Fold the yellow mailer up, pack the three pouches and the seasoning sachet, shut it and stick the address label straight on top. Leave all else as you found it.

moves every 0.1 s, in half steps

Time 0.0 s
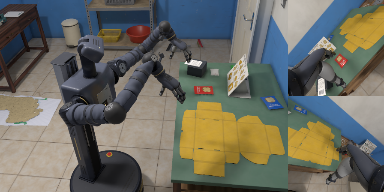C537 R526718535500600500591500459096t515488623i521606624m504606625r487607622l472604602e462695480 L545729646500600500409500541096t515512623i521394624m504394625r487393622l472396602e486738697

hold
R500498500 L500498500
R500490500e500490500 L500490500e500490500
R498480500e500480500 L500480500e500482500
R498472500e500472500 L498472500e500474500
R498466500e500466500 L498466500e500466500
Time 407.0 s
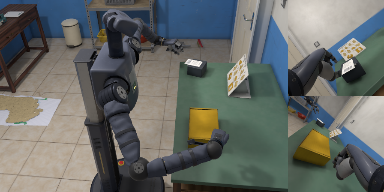C537 R576759494517591539536458583000t521544580i518548625m506544574r490540566l478539560e486735437 L553759719567567467441575530017t515476624i515431626m506457575r490460566l479461560e479691696

L521582480483504474500
L537576477488500477500
L546556475493500484500
L541528478498498491500
L532506482t500495500i500505500
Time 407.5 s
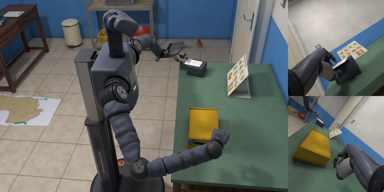C537 R576759494517591539536458583000t521544580i518548625m506544574r490540566l478539560e486735437 L563773713576553461453585524017t515475624i515431626m506457575r490460566l479461560e494717689

L523498488
L516500493i500506500
Lt500496500i500506500
Li501506500
Lt500497500i501506500
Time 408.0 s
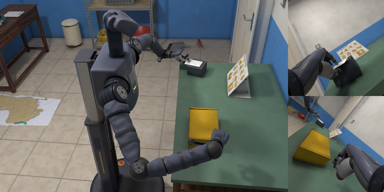C537 R576759494517591539536458583000t521544580i518548625m506544574r490540566l478539560e486735437 L566773712576553462453585524005t515469624i516441626m506457575r490460566l479461560e495716689

Lt500496500i501506500
Lt500496500i501506500
Lt500496500i501506499
Lt500496500i500502499
L500500500t500496500
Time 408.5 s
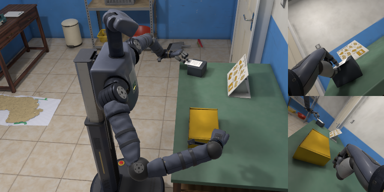C537 R576759494517591539536458583000t521544580i518548625m506544574r490540566l478539560e486735437 L566773712576553462453585524000t515464624i516445626m506457575r490460566l479461560e495716689

Lt500499499i500504499
Lt500495498i501510497m500500498r500500499l500500499
Lt501490496i503515494m500500497r500500497l500500497
Lt501487496i503516494m500500497
Lm500500497r500500497l501500497
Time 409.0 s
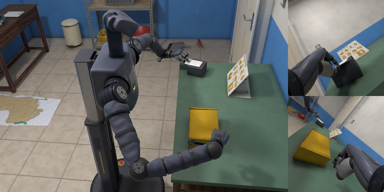C537 R576759494517591539536458583000t521544580i518548625m506544574r490540566l478539560e486735437 L566773712576552462453585524000t516460623i517447626m506457571r490460563l479460557e495716689

Lt500490497m500500497r500500497
Lm500500497r500500497l501500498
Lm500500497r500500497l500500498
Lm500500497r500500497l500500498
hold
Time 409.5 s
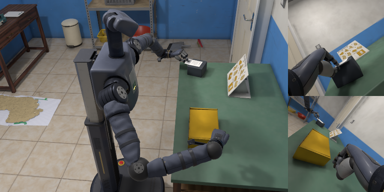C537 R576759494517591539536458583000t521544580i518548625m506544574r490540566l478539560e486735437 L566773712576552462453585524000t516460623i517447626m506457567r490460559l479460553e495716689

L500502500m500500497r500499498l500499498
L500500500
L500496500
L500492500i502516493m500499498r499499499l500499499
L498490500
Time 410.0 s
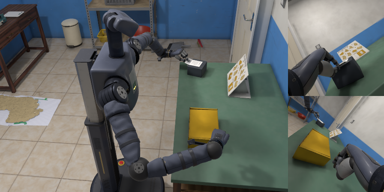C537 R576759494517591539536458583000t521544580i518548625m506544574r490540566l478539560e486735437 L566771712576553462453585524000t516460623i518448625m506456563r490459557l478459552e495714690

L498488500
L498484500t501490496i501513494m500499500r500498499
L496480501
L493476503
L493468503
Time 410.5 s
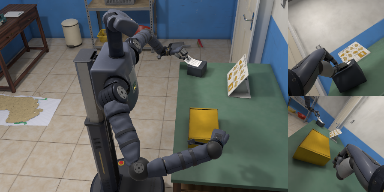C537 R576759494517591539536458583000t521544580i518548625m506544574r490540566l478539560e486735437 L565767712576553462453585524000t515460623i517450625m506455563r490457556l478458551e493708692

L493456505
L491442504
L486432507
L477424512
L475432511
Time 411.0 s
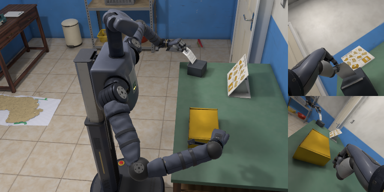C537 R576759494517591539536458583000t521544580i518548625m506544574r490540566l478539560e486735437 L561750714576553462453585524000t515460623i517450625m506455563r490457556l478458551e482694696

L484462507
hold
hold
hold
hold
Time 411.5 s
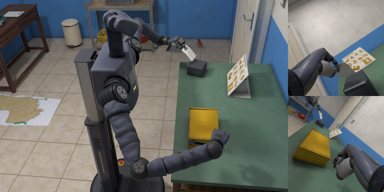C537 R576759494517591539536458583000t521544580i518548625m506544574r490540566l478539560e486735437 L560747715576553462453585524000t515460623i517450625m506455563r490457556l478458551e479691696

hold
L498500500
hold
hold
hold
L509498459500498500500
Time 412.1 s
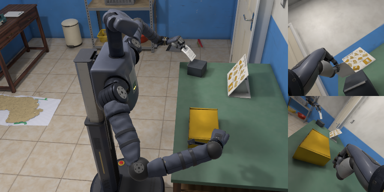C537 R576759494517591539536458583000t521544580i518548625m506544574r490540566l478539560e486735437 L560747715576553462453585524000t515460623i517450625m506455563r490457556l478458551e479691696

L518496416500496500500
L519494398500496500500e455470501
L519494398500494500500
L519494400500494500500
L520496402500496500500
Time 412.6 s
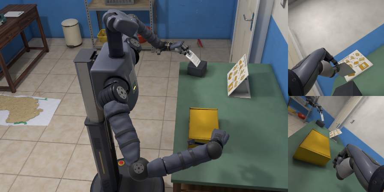C537 R576759494517591539536458583000t521544580i518548625m506544574r490540566l478539560e486735437 L565746690577553466452585521000t515460623i517450625m506455563r490457556l478458551e469684696

L520496402500496500500
L521496400500496500500
L521494400500494500500
L521496400500494500500
L518496402500496500500t503490497i502511496
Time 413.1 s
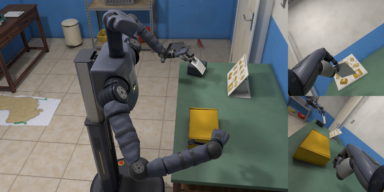C537 R576759494517591539536458583000t521544580i518548625m506544574r490540566l478539560e486735437 L571745663579553470450585519000t515460623i517450625m506455563r490457556l478458551e469684696

L518496402500496500500
L520496402500494500500
L520496402500494500500
L520496402500496498500
L520496402500496498500
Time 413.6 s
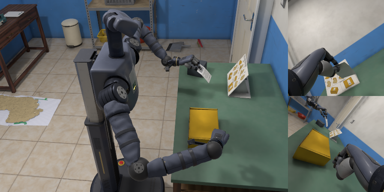C537 R576759494517591539536458583000t521544580i518548625m506544574r490540566l478539560e486735437 L577744636581553473450585517000t515460623i517450625m506455563r490457556l478458551e480691696

L520498402500494500500
L518496402500494500500
L515496401500494500500e583542476
L511496400
L505496399502496500500
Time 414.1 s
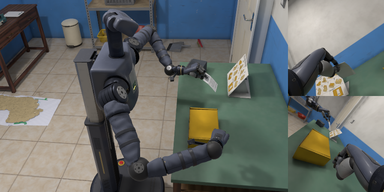C537 R576759494517591539536458583000t521544580i518548625m506544574r490540566l478539560e486735437 L581743609582553477449585514000t515460623i517450625m506455563r490457556l478458551e501703690

L495500399502494500500
L486498401500494500500
L480498402500494500500e582554429
L473496403500494500500e578554418
L469496404500494498500e570558410
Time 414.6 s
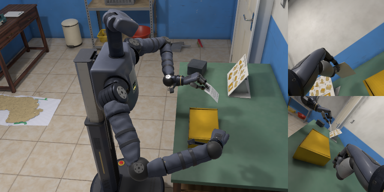C537 R576759494517591539536458583000t521544580i518548625m506544574r490540566l478539560e486735437 L577742582583553482448585511000t515460623i517450625m506455563r490457556l478458551e523718673

L469498406500494500500e561560402
L469498404500494500500e553560395
L469498404500494500500
L467498403e515572391
L467498403500496500500e488588393
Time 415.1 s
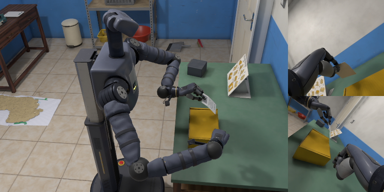C537 R576759494517591539536458583000t521544580i518548625m506544574r490540566l478539560e486735437 L569742556583553486447585509000t515460623i517450625m506455563r490457556l478458551e535735644

L469498412500494500500e470586400
L480498447e474552437
hold
hold
hold
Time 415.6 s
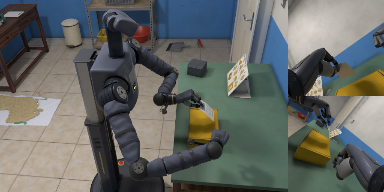C537 R576759494517591539536458583000t521544580i518548625m506544574r490540566l478539560e486735437 L565742544584553488447585508000t515460623i517450625m506455563r490457556l478458551e530747630

L500500500
hold
L500500498
L500500498
hold
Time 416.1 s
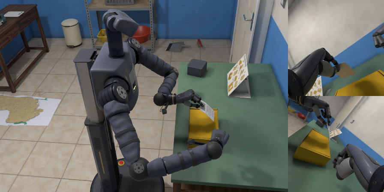C537 R576759494517591539536458583000t521544580i518548625m506544574r490540566l478539560e486735437 L565742544584553488447585508000t515460623i517450625m506455563r490457556l478458551e530747630

L500500500
hold
hold
R503502535500496500500 L504514501492496500500
R506504571500492500500 L508530502485494501500
R508506588500492500500 L510536502483492503500
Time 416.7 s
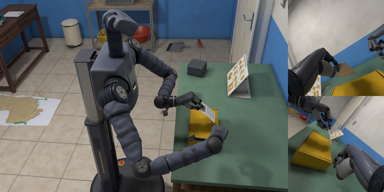C537 R577760503515591540533458584000t521544580i518548625m506544574r490540566l478539560e489736440 L566746544584553487447585500000t515460623i517450625m506455563r490457556l478458551e529749630

R509506586500492500500 L510534502485492503500
R507506585500492500500 L504528501
R506504577500494500500 L500524500
R504502550500496500500 L500518500498500500500
L500516500
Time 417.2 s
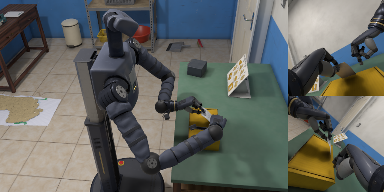C537 R579761522513591540528458586000t521544580i518548625m506544574r490540566l478539560e498740449 L567753544584553486446584494000t515460623i517450625m506455563r490457556l478458551e525752629

L492518500501500504500
L484520501502500509500
L481520502501500513500e496504501
L485522503501500513500
L487524503502500511500
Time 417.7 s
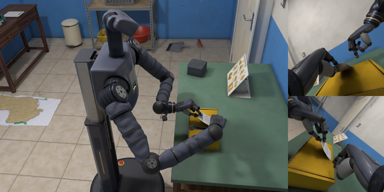C537 R579761521513591540528458586000t521544580i518548625m506544574r490540566l478539560e498740449 L563759544579560487439579495000t515460623i517450625m506455563r490457556l478458551e524754629

R501502506 L487524503502500511500
R502510537 L489524502501500513500
R505518575e524512532 L492524500502500511500
R508522591e530516541 L496516501501500506500
R508522588e528516543
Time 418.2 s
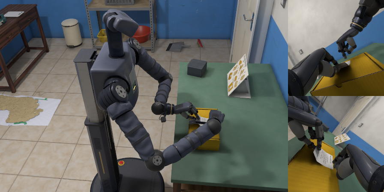C537 R580765537512591540528458586000t521544580i518548625m506544574r490540566l478539560e502743455 L561764545574567488433574496000t516460623i517450625m506455563r490457556l478458551e521756630

R503522554
R501522516 Lt502492497i501508496
R498524500 Lt501497499i501503499
R500522500 Lt500501500i500499500
R500514500 Lt500503500i500498500
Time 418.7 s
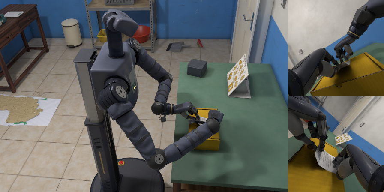C537 R580770542513590541528457586000t521544580i518547624m506544574r490540566l478539560e504746459 L561764545574567488433574496000t515461623i517448625m506455563r490457556l478458551e521756630

Lt500504500i499497500
Lt500504500i499496500
Ri499500500 L500500500t500507500i499492500m500502503r500500503l500501501
L493504503t500507501m500501504r500501504l500502505
L485508503t500507501m500500505r500502507l500501504e483514503
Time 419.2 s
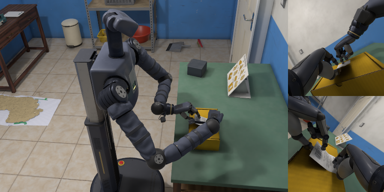C537 R580770541513590541528457586000t521544580i517548624m506544574r490540566l478539560e503746459 L560765545574567488433574496006t516469624i516441625m506456566r490458559l478460554e521756630

L477504503t500505501i500497501m500500504l500501503e473520503
R500508500498500500500 L471498504m500502505r500499503l501500502e473518503
L465494503m500502504r500500502e478514499
L462494504t500498500m500501503r500500502l500500502e469518500
L458496506t500495500r500501502l500500502e448528504
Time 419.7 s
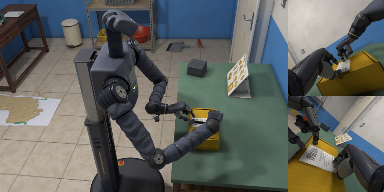C537 R580770542513590541528457586000t521544580i517548625m506544574r490540566l478539560e503746459 L551764546574567488433574496009t515472625i516438626m507458572r490459565l478460558e514761630

L454498507m500499502e436534505
L468500506i499500500l501500501e454522503
hold
Ll500501501
hold
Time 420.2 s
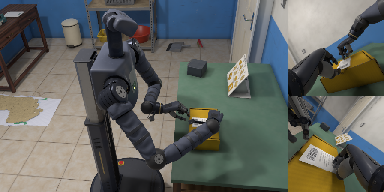C537 R580770542513590541528457586000t521544580i517548625m506544574r490540566l478539560e503746459 L546764547574567488433574496006t515468625i515438626m507457574r490460566l478461560e505765631

Ri500499500
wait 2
L502500502
hold
Ri500498499
L502502500
Ri500497499
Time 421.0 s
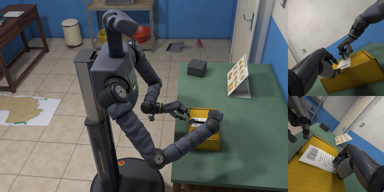C537 R580770542513590541528457586000t521544580i517549625m506544574r490540566l478539560e503746459 L546764547574567488433574496006t515468625i515438626m507457574r490460566l478461560e505765631

Ri499500500 L508496520504504499500t500507500i500493500
Ri500499500 L521488557513508495500t500508500
R494504501i500497499 L535484585516510491500
R485492503 L544484591512510492500e520438610
R466488505 L549488588506506493500e513432603
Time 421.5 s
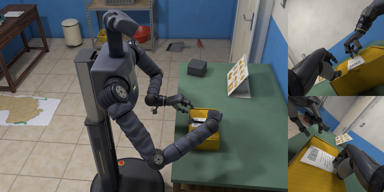C537 R579770542513591540528458586000t521544580i517547624m506544574r490540566l478539560e503746458 L553762563576564489436577507017t515476625i515431626m507457574r490460566l478461560e508756651

R446490505 L552488584502502492500e503432593
R443500507i500501500 L550490582500500492500e495432583
R462512504 L550492582499500494500
R483514503 L551496586499500494500
R495512503 L549498590
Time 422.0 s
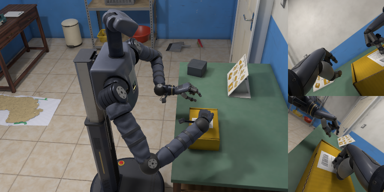C537 R568770543513591540528458586000t521544580i518545624m506544574r490540566l478539560e496747454 L567759586580559488441581508017t515476625i515431626m507457574r490460566l478461560e506737674

R496502501 L542498591499500496500
R492492500 L536500593
R477488503 L533500595501498496500
R454490507 L533500595501498496500
R447500507 L526500571t500506500i500493500
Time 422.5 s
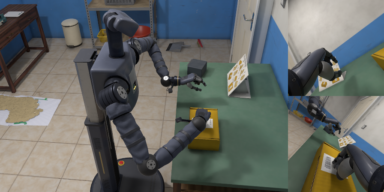C537 R562769544513591540528458586000t521544580i518545624m506544574r490540566l478539560e493747452 L577759611582556489444583508017t515476625i515431626m507457574r490460566l478461560e498718687

R462510504 L512498533t500515500i500485500
R481516502i500502501 Lt500522500i500478500
R494512501 Lt500525499i500475499
R497484493 L500502500t500521499i500478498
R497444483i499502501 Lt500514498
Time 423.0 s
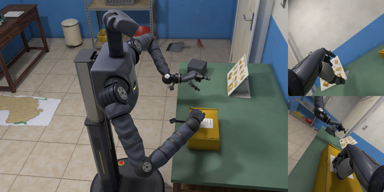C537 R557769544513591540528458586000t521544580i518547624m506544574r490540566l478539560e489747450 L579759616582556489444583508063t515506624i515399625m507457574r490460566l478461560e496716689

R494424460500508500500
R486438428498518502500
R481460404495522503500
R481468396495522503500 L498498498
R480470398497522504500
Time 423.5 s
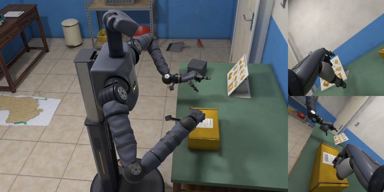C537 R554755524518592535541461582000t521544580i517547624m506544574r490540566l478539560e479735435 L579759616582556489444583508071t515512623i515396624m507457574r490460566l478461560e496716689

R482472400497522504500
R482472398495520503500
R480472398495520503500
R480472398495522503500
R480472398498522502500
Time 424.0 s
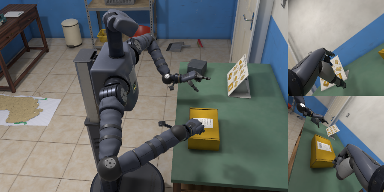C537 R549747496522594528558465573000t521544580i517547624m506544574r490540566l478539560e459710421 L579759616582556489444583508071t515512623i515396624m507457574r490460566l478461560e496716689

R486478421498516502500
R495490464498508502500
hold
hold
R500500498
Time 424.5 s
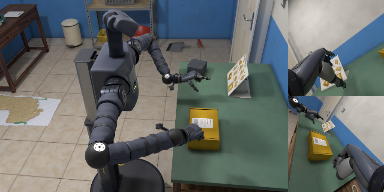C537 R547744486523594525564466569000t521544580i517547624m506544574r490540566l478539560e453692419 L579759616582556489444583508071t515512623i515396624m507457574r490460566l478461560e496716689

hold
hold
hold
hold
hold
R498500500
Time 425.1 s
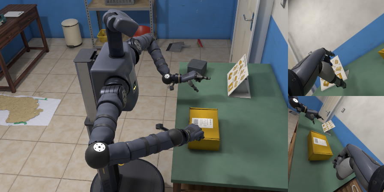C537 R547744485523594525564466569000t521544580i517547624m506544574r490540566l478539560e453692419 L579759616582556489444583508071t515512623i515396624m507457574r490460566l478461560e496716689

hold
hold
hold
hold
hold
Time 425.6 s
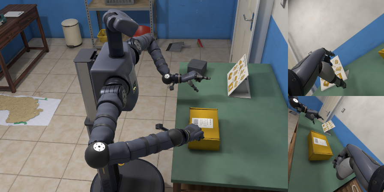C537 R547744485523594525564466569000t521544580i517547624m506544574r490540566l478539560e453692419 L579759616582556489444583508071t515512623i515396624m507457574r490460566l478461560e496716689

hold
hold
hold
hold
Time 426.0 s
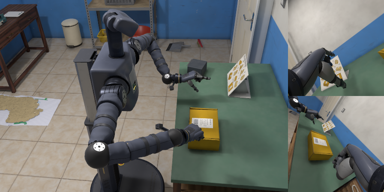C537 R547744485523594525564466569000t521544580i517547624m506544574r490540566l478539560e453692419 L579759616582556489444583508071t515512623i515396624m507457574r490460566l478461560e496716689

hold
hold
hold
hold
hold
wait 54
done
